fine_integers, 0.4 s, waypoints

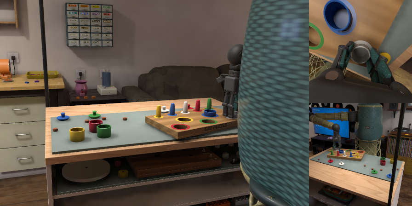R 483 -318 60, 0 1 -100, -6 -100 0, 47. Camera -240 675 380, 76 -61 -24, -62 -79 2
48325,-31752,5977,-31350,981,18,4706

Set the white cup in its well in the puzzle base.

48347,-31711,5845,-31341,976,20,6551
